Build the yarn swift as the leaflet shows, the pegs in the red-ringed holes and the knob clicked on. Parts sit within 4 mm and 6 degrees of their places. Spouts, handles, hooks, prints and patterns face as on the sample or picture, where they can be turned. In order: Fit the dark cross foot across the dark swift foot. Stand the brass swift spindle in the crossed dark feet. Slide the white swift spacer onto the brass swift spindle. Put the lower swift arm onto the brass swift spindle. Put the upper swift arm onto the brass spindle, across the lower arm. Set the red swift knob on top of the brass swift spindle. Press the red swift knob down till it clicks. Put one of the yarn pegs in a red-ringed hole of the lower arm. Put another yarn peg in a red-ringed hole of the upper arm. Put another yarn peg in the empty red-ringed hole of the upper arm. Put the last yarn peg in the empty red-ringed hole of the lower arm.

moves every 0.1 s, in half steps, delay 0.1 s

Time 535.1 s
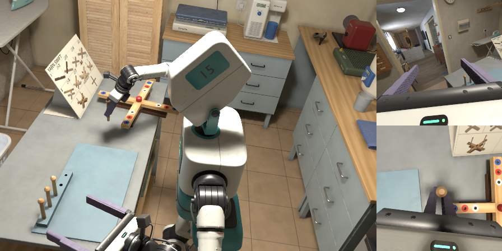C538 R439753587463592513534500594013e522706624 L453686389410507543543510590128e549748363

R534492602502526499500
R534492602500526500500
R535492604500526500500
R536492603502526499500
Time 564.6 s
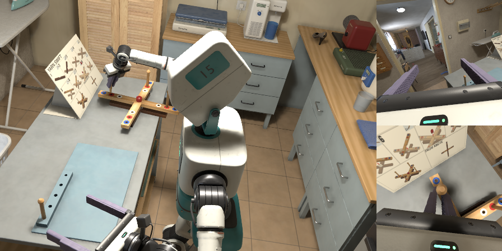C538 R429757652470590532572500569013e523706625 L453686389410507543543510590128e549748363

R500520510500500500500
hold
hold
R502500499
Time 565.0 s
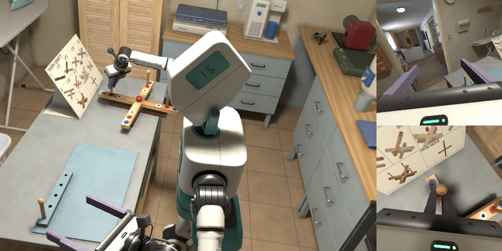C538 R429760655470590532572500569013e524707625 L453686389410507543543510590128e549748363

hold
R500502500
R500506500
R502510499
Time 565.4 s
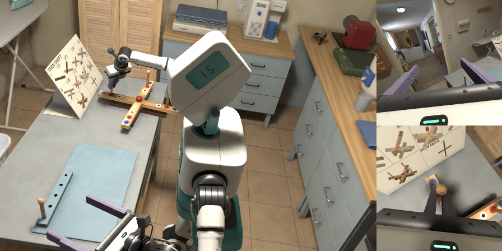C538 R429760655470590532572500569013e524707625 L453686389410507543543510590128e549748363

R502512499
R500514500499500498500
R497518502498500494500
R494520502498500487500
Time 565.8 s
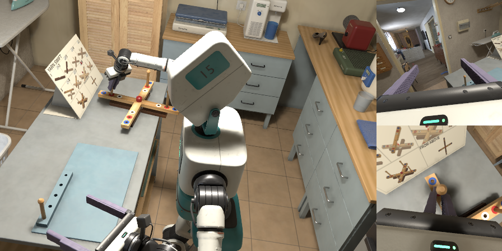C538 R429763655471590531572499569013e524707625 L453686389410507543543510590128e549748363

R492524499497500482500
R493526500497500482500
R497524500499500488500
R503522500
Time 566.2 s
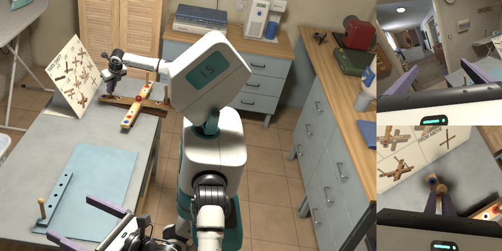C538 R428768655482594529572492569013e514707621 L453686389410507543543510590128e549748363

R506520501
R506522501
R506522501
R507520502
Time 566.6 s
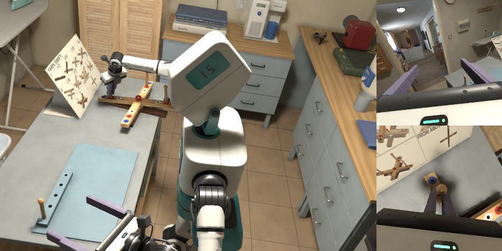C538 R428772655482594529572492569013e514708621 L453686389410507543543510590128e549748363

R507518502
hold
hold
R504508502
R503498500499502498500
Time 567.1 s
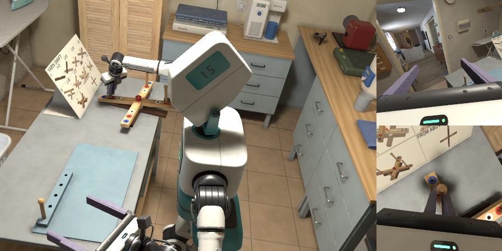C538 R428772655481594530572492569013e514709621 L453686389410507543543509590128e549748363

R503488500500502507500
R504478499502500516500
R504476499502500516500
R504482499502500513500
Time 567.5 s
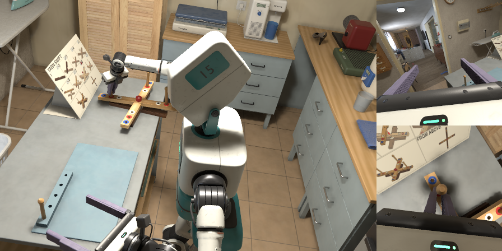C538 R429770655476592531573496569013e519708623 L453686389410507543543509590128e549748363

R502490499
R500496500500500503523
R500498500
hold
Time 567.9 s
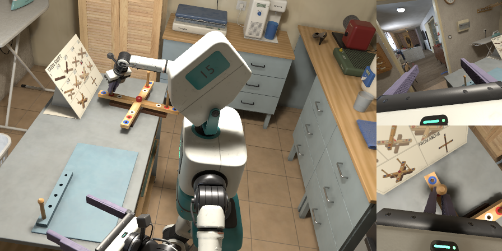C538 R429767655470590531573500569013e524708625 L453686389410507543543510590128e549748363

hold
hold
hold
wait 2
R505492494
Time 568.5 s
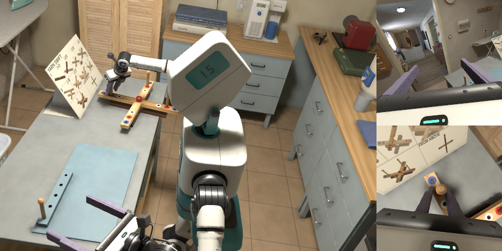C538 R429767655470590531573500569036e524708625 L453686389410507543543510590128e549748363

R512480483
R521464464501498502500
R525454444500496500500
R518458420500490500500
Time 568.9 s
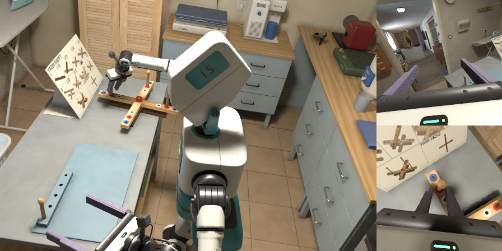C538 R432762651470590532572500569036e527707626 L453686389410507543543510590128e549748363

R509472401500482500500
R500484393499476498500
R494492388499472498500
R488498387499472498500
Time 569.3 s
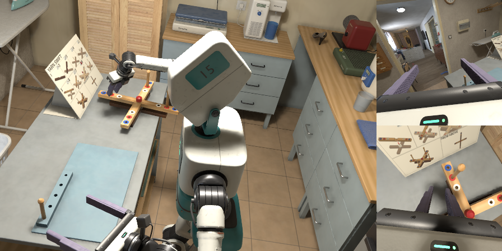C538 R434755630466590528563500577036e530707626 L453686389410507543543510590128e549748363

R486502388499472498500e475492494 Le500500500
R486504388499472498500
R485504389500472500500
R486506388497470500500
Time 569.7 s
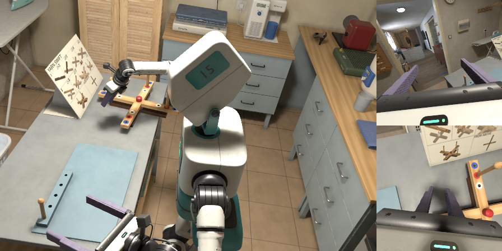C538 R431755606461590520545499589036e524706625 L453686389410507543543510590128e549748363

R486504388497470500500
R488504390500472500500
R485504389500472500500e446494475
R485504389498472501500e447492472
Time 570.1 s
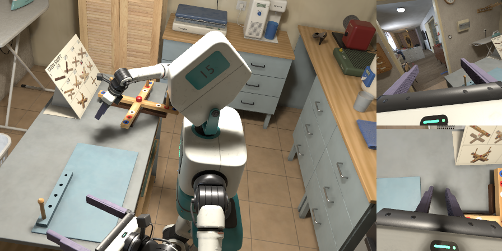C538 R428756581458590511525499597036e514706621 L453686389410507543543510590128e549748363

R488502390498472501500e446494468
R488504390499472498500
R486502388499472498500
R486504388498472501500
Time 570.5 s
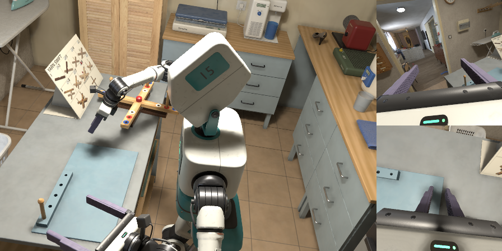C538 R425757556457590502504500600036e501704614 L453686389410507543543509590128e549748363

R488504390498472501500
R488504390500472500500
R489504388500472500500
R489504388498470501500e453498440
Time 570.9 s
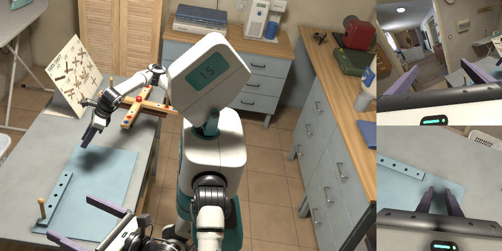C538 R422758532457590493482500598036e487705602 L453686389410507543543510590128e549748363

R489502391498470501500e455494433
R489502391498472501500
R489504388498472501500
R488502390498472501500
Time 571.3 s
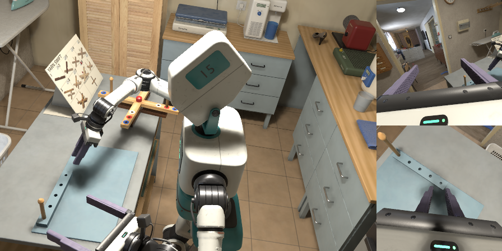C538 R420759507460590483461500592036e477704587 L453686389410507543543510590128e549748363

R488504390500472500500
R488508390500472500500
R486512391498472501500
R482514399498478501500
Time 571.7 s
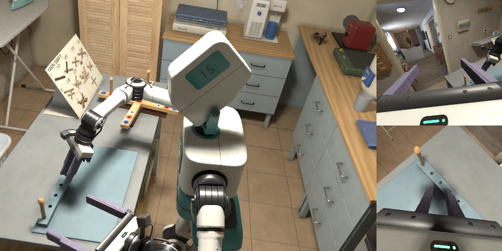C538 R417760482465590475442500581036e470705568 L453686389410507542543510590128e549748363

R480518410498484501500
R481522427498490501500
R480526450
R484522472
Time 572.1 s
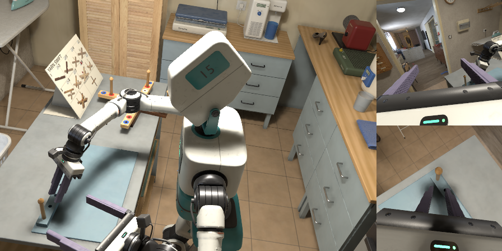C538 R413764462469590470431500573036e468708549 L453686389410507542543510590128e549748363

R489516486
hold
R497502500
hold
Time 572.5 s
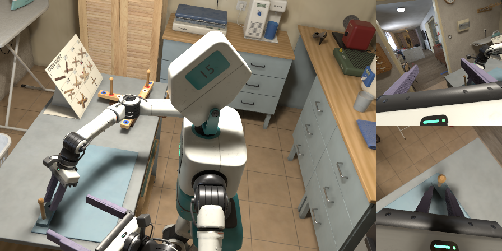C538 R410768458469590470431500573036e468710543 L453686389410507543543510590128e549748363

hold
R495506496
R491514492
R488522487
R484526482500498503500
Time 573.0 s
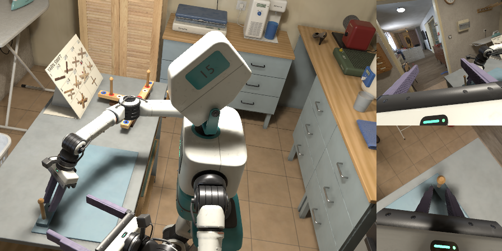C538 R409769457469590470432500573036e468711542 L453686389410507543543510590128e549748363

R484524485
R489520488500500500500
R491514492
R494510492
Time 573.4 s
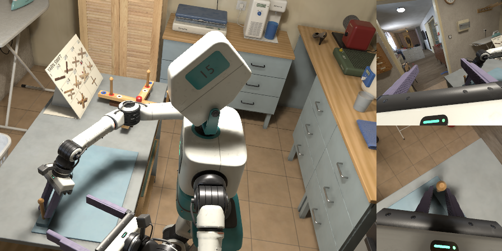C538 R406774454468590470431500573036e469713537 L453686389410507543543510590128e549748363

hold
R499502498
R500500500500500500464
R500500500
hold
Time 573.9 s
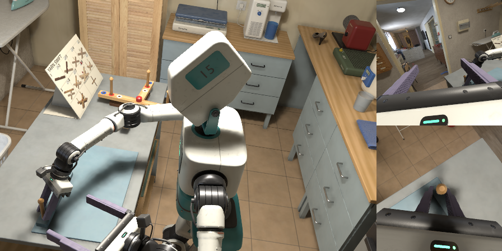C538 R405776453468590470431500573036e470714535 L453686389410507543543510590128e549748363

hold
hold
hold
hold
hold
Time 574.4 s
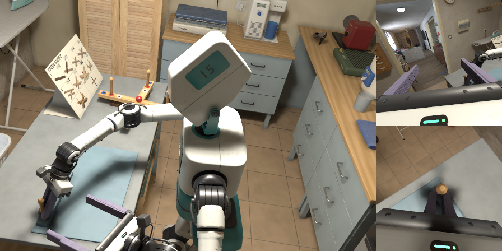C538 R405776453468590470431500573013e470714535 L453686389410507543543510590128e549748363

R500488500
R500476500
R501460504
R504452512
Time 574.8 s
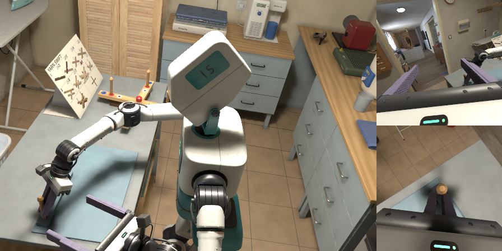C538 R405772453468590470431500573013e470713535 L453686389410507543543510590128e549748363

R514450542500506500500
R524454572500512500500
R530466595500520500500
R535478604500526497500
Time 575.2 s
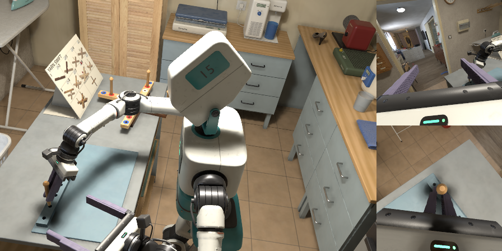C538 R409762464465589472436499577013e468707546 L453686389410507543543510590128e549748363

R534488607500530497500
R536492608500530497500
R536496608502530499500
R536496608502530499500e526488583
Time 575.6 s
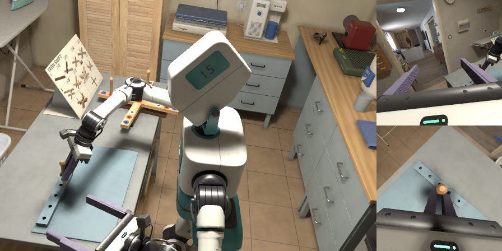C538 R417759488460589479454500589013e470704569 L453686389410507543543510590128e549748363

R536496608502532499500e531486579
R537496610500532497500
R537498610500530497500
R536496608500530497500
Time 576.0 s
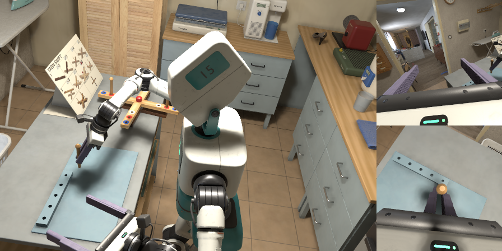C538 R425757511457589489476500597013e477703587 L453686389410507543543509590128e549748363

R536496608502530499500
R537496610502530499500
R537496610502532499500
R536496608502532499500e564492559
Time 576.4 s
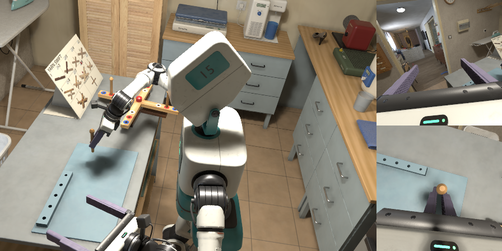C538 R433756535455590499499500600013e489703603 L453686389410507543543510590128e549748363

R537496607502530499500
R540496607500530497500
R538494609500530497500
R537494607500530500500
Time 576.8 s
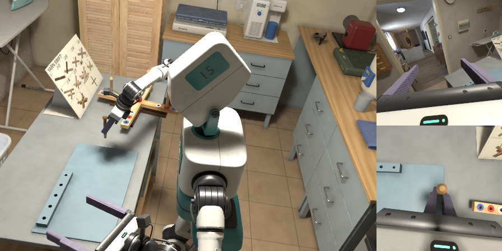C538 R441755559457590509522500598013e505703616 L453686389410507543543509590128e549748363

R537496607500530500500
R537496607502530499500
R539498606502530499500
R539500606502530499500
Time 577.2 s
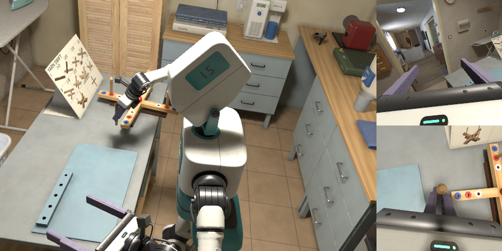C538 R450754582460590518543501590013e524705625 L453686389410507543543510590128e549748363

R535502601502526499500
R534508592500520500500
R527518573500512500500
R519524553503506500500
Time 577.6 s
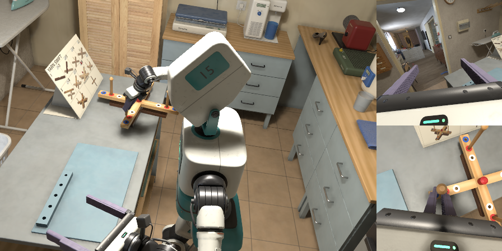C538 R458756604464590525558501581013e542707628 L453686389410507543543510590128e549748363

R510522530
R503518510500500500500
R501510502
R500504500
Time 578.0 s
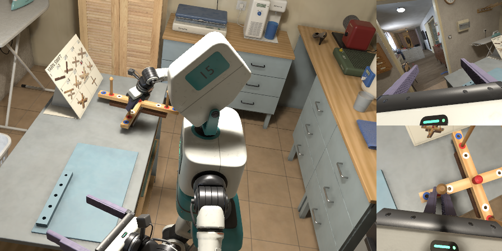C538 R460760609465590526559500580013e549708628 L453686389410507543543510590128e549748363

hold
hold
R499504498
R499510498
R500514500
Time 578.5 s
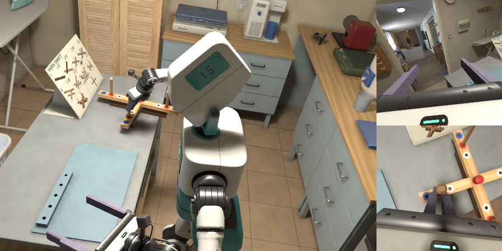C538 R460761609464590526559500580013e549708628 L453686389410507543543510590128e549748363

R500514500
R500516497507500500500
R498518494513500498500
R498522491518500497500
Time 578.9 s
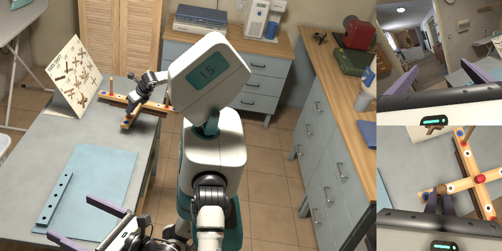C538 R460764609465589529559497580013e548708628 L453686389410507543543510590128e549748363

R500526493518500497500
R500524497510500497500
R501522502503500498500
R501522504
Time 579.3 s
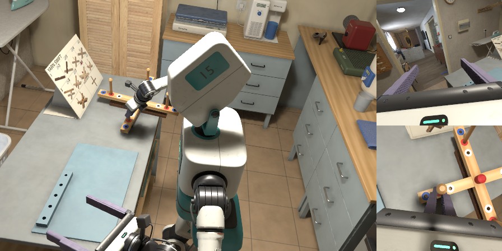C538 R459769607467586538559488580013e541708628 L453686389410507543543509590128e549748363

R502522506
R502520506
R502516506
hold
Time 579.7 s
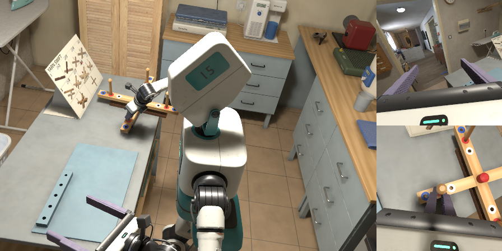C538 R459772608466586538559488580013e541709628 L453686389410507543543509590128e549748363

hold
R501504504
R501496502
R501486504490500500500
R502478506482500503500
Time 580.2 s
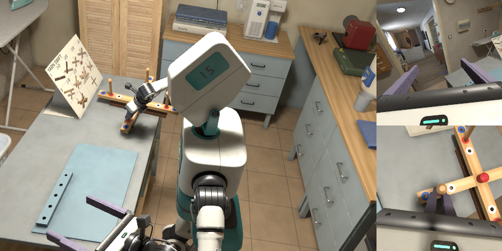C538 R460772608467586538559488580013e541709628 L453686389410507543543510590128e549748363

R502478506484500505500
R502484506488500504500
R501490504493500500500
R501494502497500500500
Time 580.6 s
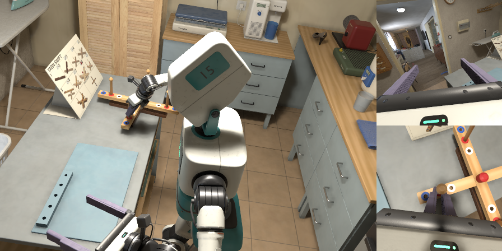C538 R460767609465589527559499581013e549708628 L453686389410507543543510590128e549748363

hold
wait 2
R500500500500500500523
hold
hold
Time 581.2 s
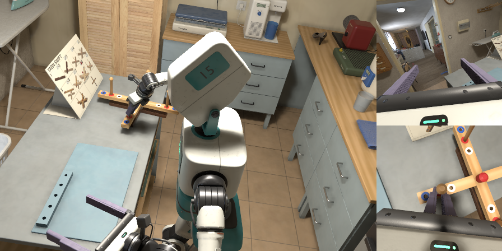C538 R460767609465590526559500581013e550708628 L453686389410507543543510590128e549748363

hold
hold
hold
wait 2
R505492496
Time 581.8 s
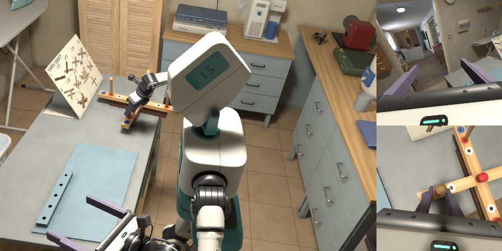C538 R460767609465590526559500581036e550708628 L453686389410507543543510590128e549748363

R513482490
R522462483
R530444477498498501500
R532426476498496507500
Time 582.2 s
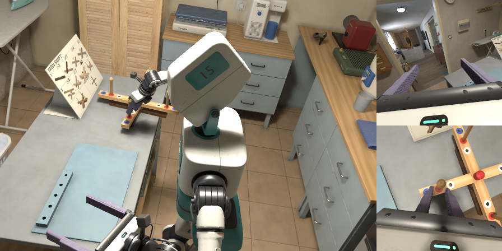C538 R464761606464590526559500581036e551708628 L453686389410507543543510590128e549748363

R528414477495494514500e530512497 Le501500502
R518414481492492516500
R508420487492492519540
R503434490492492516540
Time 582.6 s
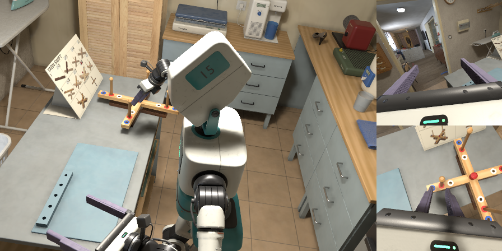C538 R469744602455587521555508583036e558710627 L453686389410507543543510590128e549748363

R501448494492494513540
R499464498496496508540
R499478498498498504529
hold
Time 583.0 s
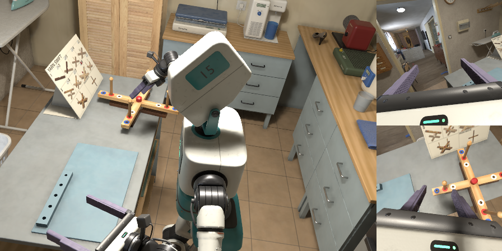C538 R469732601446583515550518585076e562711626 L453686389410507543543510590128e549748363

hold
hold
R500500500
hold
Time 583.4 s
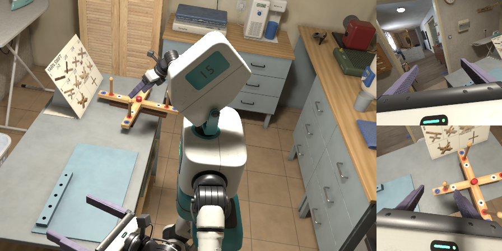C538 R469731601445583514550518585091e562711626 L453686389410507543543510590128e549748363

hold
hold
hold
hold
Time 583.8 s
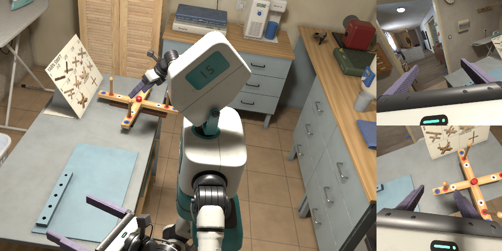C538 R469731601445583514550518585091e562711626 L453686389410507543543510590128e549748363

hold
hold
hold
hold
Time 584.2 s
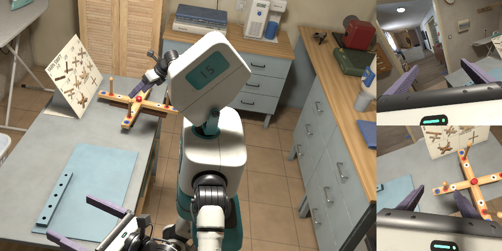C538 R469731601445583514550518585091e562711626 L453686389410507543543510590128e549748363

done
